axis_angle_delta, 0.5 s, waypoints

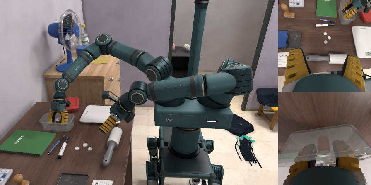R 207 -683 33, 53 -1 -85, 1 100 0, 41. L 380 -382 177, -11 -63 -77, -99 17 0, 80. Camera 1094 -214 691, -88 -5 -46, -6 100 1

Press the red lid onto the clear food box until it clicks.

right position: -0.1 0.0 6.0; rotation: -0.80 0.60 0.03 0.4; gripper: 4.0
left gripper: 8.0
